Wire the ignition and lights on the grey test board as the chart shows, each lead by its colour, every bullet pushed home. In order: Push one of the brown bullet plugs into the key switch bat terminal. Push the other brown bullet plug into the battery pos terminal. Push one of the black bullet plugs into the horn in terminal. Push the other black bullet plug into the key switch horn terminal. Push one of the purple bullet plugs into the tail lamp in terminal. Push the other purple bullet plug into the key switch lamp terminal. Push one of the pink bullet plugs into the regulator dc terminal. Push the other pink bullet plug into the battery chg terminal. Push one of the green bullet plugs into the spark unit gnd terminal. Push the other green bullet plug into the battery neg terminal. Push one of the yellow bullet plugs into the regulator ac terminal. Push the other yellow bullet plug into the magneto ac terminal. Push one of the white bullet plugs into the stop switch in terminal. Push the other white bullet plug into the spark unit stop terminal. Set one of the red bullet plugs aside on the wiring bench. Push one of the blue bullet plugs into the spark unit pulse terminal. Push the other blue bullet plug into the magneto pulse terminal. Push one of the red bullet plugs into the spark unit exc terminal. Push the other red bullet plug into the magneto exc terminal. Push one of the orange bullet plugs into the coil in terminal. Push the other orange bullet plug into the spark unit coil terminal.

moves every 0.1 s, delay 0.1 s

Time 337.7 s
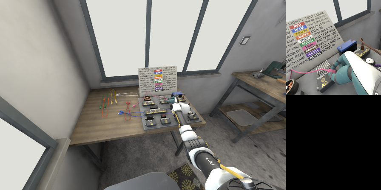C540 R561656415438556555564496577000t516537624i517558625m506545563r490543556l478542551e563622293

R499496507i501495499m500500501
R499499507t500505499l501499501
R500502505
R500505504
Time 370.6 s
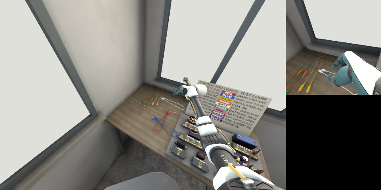C541 R568630403442577528546503589009t515530624i515564626m507544574r490540566l478539560e576613283

B508477562
B507480554
B505483546
B504486536
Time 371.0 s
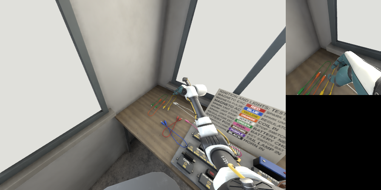C541 R568629402443577528546502589009t515530624i515564626m507544574r490540566l478539560e579613283

R501498497 B503490526
B502493516
hold
hold
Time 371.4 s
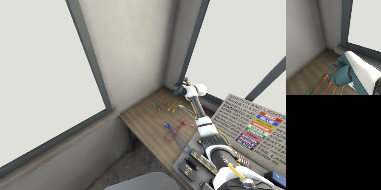C541 R568629402443577528546502589009t515530624i515564626m507544574r490540566l478539560e578613285

hold
hold
hold
R500498496500498499500
